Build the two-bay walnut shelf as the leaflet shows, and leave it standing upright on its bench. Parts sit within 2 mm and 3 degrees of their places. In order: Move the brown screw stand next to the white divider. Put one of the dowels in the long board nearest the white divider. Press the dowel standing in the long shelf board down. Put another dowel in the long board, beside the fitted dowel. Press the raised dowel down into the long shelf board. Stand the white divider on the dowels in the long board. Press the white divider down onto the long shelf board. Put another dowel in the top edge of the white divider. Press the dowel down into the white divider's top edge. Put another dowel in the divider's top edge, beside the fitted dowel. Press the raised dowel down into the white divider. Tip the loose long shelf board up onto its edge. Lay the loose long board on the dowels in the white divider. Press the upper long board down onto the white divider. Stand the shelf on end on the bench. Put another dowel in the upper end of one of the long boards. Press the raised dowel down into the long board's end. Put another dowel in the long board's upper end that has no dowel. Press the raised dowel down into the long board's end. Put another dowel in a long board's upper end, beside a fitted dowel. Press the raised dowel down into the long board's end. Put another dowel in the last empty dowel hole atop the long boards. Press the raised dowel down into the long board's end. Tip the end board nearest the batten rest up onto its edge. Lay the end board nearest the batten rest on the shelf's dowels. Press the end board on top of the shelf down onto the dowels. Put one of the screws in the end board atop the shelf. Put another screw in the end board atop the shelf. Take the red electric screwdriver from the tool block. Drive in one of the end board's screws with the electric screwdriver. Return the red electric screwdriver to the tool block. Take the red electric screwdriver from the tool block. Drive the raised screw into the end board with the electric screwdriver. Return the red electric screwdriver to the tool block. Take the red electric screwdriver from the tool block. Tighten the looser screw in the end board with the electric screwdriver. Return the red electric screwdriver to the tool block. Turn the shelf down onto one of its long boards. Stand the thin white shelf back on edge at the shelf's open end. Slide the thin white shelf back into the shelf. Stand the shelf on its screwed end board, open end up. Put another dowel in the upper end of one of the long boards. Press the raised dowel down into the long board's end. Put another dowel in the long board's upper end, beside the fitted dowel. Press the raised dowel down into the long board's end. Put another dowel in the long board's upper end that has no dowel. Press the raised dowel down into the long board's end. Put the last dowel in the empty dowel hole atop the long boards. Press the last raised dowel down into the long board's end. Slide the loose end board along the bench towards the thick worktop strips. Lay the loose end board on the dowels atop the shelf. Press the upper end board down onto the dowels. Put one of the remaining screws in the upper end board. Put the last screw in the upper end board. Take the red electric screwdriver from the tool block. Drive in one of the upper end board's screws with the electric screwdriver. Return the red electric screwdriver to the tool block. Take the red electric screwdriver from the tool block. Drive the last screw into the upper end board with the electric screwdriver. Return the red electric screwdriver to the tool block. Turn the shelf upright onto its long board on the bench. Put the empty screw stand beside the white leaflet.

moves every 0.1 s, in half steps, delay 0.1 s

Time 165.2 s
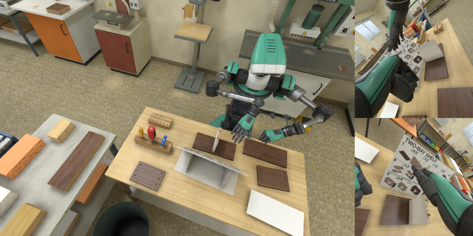C552 R615741403494600492438490422015t557596582i521624615m504628620r483629611l461614593e571717481 L647749398469595499595531504000t521456580i518452625m506456574r490459566l478461560e755728439

Rt468455497i498441504m502433450r506423454l516429471
Rt474466492i501469497r504462452l510455459
Rt486481494i501490498l506487471
Rt494495496m501499495r500499493l503499489
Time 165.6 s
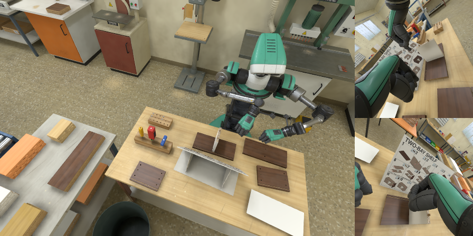C552 R615741403494600492438490422000t526549583i516554626m506544577r490540572l476539567e571717481 L647749398469595499595531504000t521456580i518452625m506456574r490459566l478461560e755728439

Rt498498499i500497499r500501496l501500495 L502500500
R506518501499496494500t498498499i500497499 L517506494504498501500
R514542504496490487500 L536518485510496501500
R522568505494484481500t499499500 L560530474516492502500
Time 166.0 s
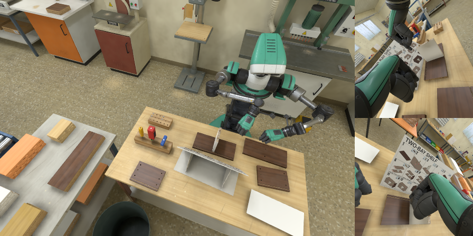C552 R616743403497600491439492421000t522545580i517548625m506543574r490540567l477539560e569720482 L650750397469595500595531506000t521456580i518452625m506456574r490459566l478461560e757729440

R526586503493480477500t499500500 L577540466522490501500
R530594504492478473500e462564529 L586544461524490501500
R529596506490478470500e465564534 L586544461524490503500
R529596506492478471500e469566536 L588544463524488503500
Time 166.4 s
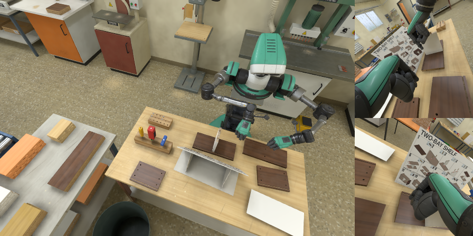C552 R622761404516598487451496413000t521544580i517547624m507543574r490541567l478539560e562734488 L666759390467594513594530517000t521456580i518452625m506456574r490459566l478461560e763733445

R529596506492478473500e475564537 L588544463524488501500
R526582505493482477500 L588548463524490501500
R518562502494486481500 L588546461524490501500
R510536501495492489500 L588546461524490501500
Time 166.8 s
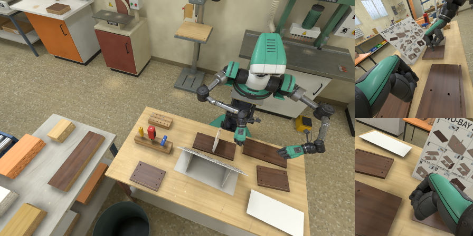C552 R629780404535592485463499407000t521544580i517547624m507543574r490541567l478539560e558745494 L685769383464589526591528530000t521456580i518452625m506456574r490459566l478461560e765736447

L588546461524490501500
L586546463524490501500
L583544465522490501500
L568538471518492500500
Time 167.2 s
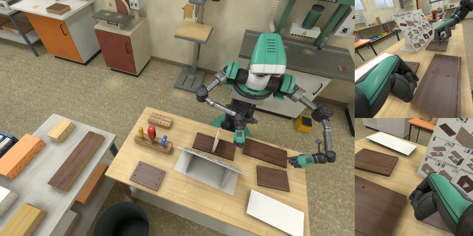C552 R630783405538591485465499406000t521544580i517547624m507543574r490541567l478539560e558746495 L703778375460583539588523542000t521456580i518452625m506456574r490459566l478461560e761739444

L552528477514494500500
L530516488508496499500
L511506495
hold
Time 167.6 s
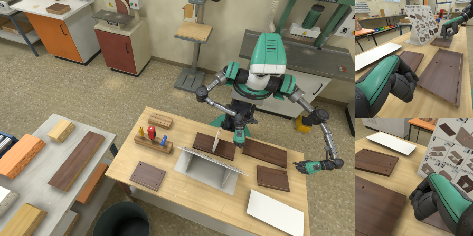C552 R630783404538591485465499406000t521544580i517547624m507543574r490541567l478539560e558746495 L713783371457579544586520547000t521456580i518452625m506456574r490459566l478461560e756741441

hold
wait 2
L500498500
R500498500 L502496500
hold
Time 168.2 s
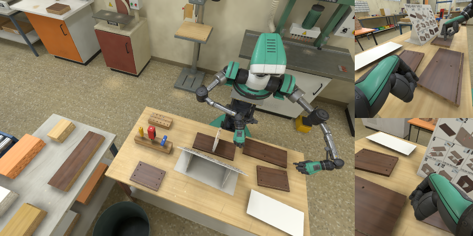C552 R630783404538591485465499406000t521544580i517547624m507543574r490541567l478539560e558746495 L713783371458579544586520547000t521456580i518452625m506456574r490459566l478461560e756741441

hold
hold
R500520502 L499520504
R501540504 L499540508
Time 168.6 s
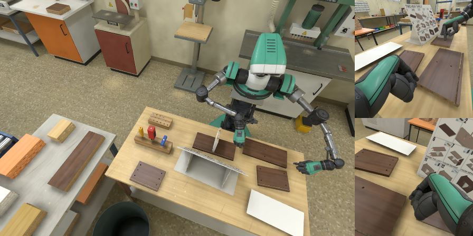C552 R630784404538591485465499406000t521544580i517547624m507543574r490541567l478539560e558747495 L713784371458579544586520547000t521456580i518452625m506456574r490459566l478461560e756742441

R499552504 L497554510
R501552504 L497552508
R501546504e501514506 L497546506
R502536500 L497536504
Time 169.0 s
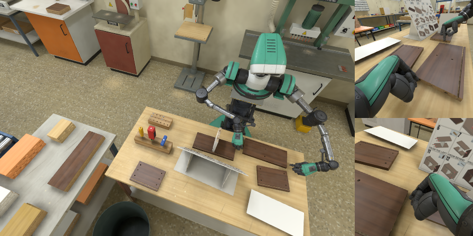C552 R630795405538591485465499406000t521544580i517547624m507543574r490541567l478539560e559752496 L712795373458579544586520547000t521456580i518452625m506456574r490459566l478461560e755746441

R500526500 L498528502
R502520502 L498522500
R502510500 L500510500
hold
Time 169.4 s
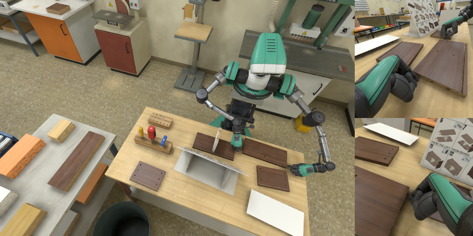C552 R630798405538591484465498406000t521544580i517547624m507543574r490541567l478539560e559753497 L712799373457579544586520547000t521456580i518453624m506456574r490459566l478461560e753747441

Li499499500
hold
Ri500503501 L500508502
R510504497 L494502503i499498501
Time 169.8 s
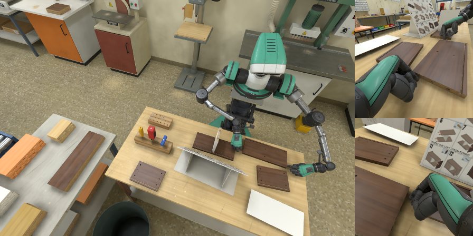C552 R630798405538591484465498406000t521544580i517546624m507543574r490541567l478539560e559753497 L712798373457579544586520547000t521456580i517453624m506456574r490459566l478461560e753747441

R521500493 L485496508i499497501
R525500491i499504501 L479496509502500500500i499498501
R521500491 L481496510i500501500
R519496494500498498500 L483494508i500499501
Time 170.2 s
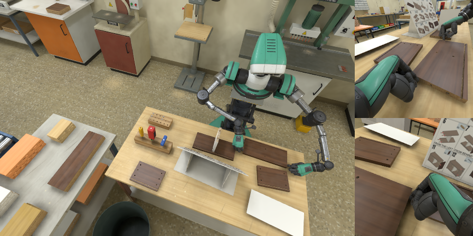C552 R633798404538591485464499407000t521544580i518545624m507543574r490541567l478539560e561754494 L709798375458579544586519547000t521456580i519460621m506456574r490459566l478461560e756747442

R516492498 L487488504i499495502
R512486498i499505502 L488484502i498490504
R510476497i499505502 L488478500
R509466495i499503501 L486468496i497486506
